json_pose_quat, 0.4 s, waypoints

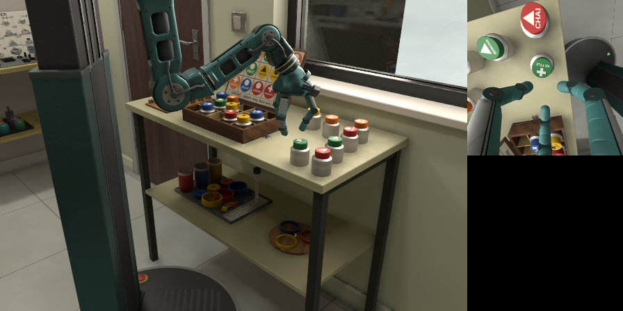R 399 78 87, 0 1 -100, -100 2 0, 48, tips 0 -32 152, 28 16 153, -28 16 153. Base. Camera 233 -998 498, 1 91 -42, 100 -2 -1
{"arm": {"position": [0.399, 0.078, 0.087], "rotation": [0.003, -0.700, 0.714, 0.005], "gripper": 0.048, "thumb": [0.000, -0.032, 0.152], "index": [0.028, 0.016, 0.153], "middle": [-0.028, 0.016, 0.153]}, "base": [0.000, 0.000, 0.000]}

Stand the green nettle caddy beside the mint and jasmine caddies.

{"arm": {"position": [0.424, 0.046, 0.079], "rotation": [0.001, -0.655, 0.755, 0.001]}}
